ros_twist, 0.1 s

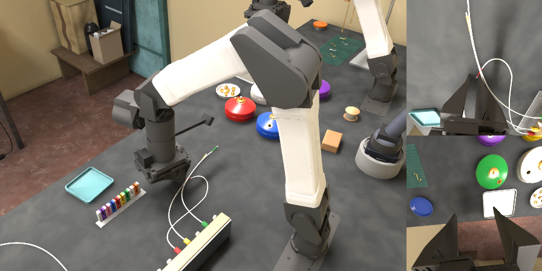R 399 -291 119, -9 5 -100, 4 100 4, 75. L 368 297 15, 2 3 -100, -93 36 0, 17. Camera 14 746 625, 41 -64 -65, -84 -54 0

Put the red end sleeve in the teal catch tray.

right_twist: {linear: {x: 0.000, y: 0.000, z: 0.000}, angular: {x: 0.00, y: 0.00, z: 0.00}}
right_gripper: {position: 0.075}
left_twist: {linear: {x: 0.001, y: -0.004, z: -0.001}, angular: {x: 0.00, y: -0.01, z: 0.03}}
left_gripper: {position: 0.017}
